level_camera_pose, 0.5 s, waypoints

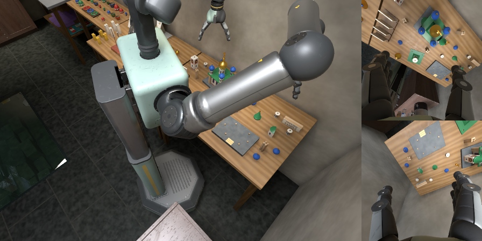R 396 630 606, 0 100 0, -36 0 93, 126, tips 0 -75 145, 23 74 147, 0 74 147, -23 74 147. L 146 651 979, 0 100 -5, 97 -1 -25, 126, tips 0 76 145, 23 -74 147, 0 -74 147, -23 -74 147. Base. Camera 1865, -4 82 56, 100 5 0
R599657401500600500464500593126t500500500i500500500m500500500r500500500 L537663495500600495597499475126t500500500i500500500m500500500r500500500 B500500500

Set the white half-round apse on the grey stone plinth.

R599658401 L536661498500600500598500479126
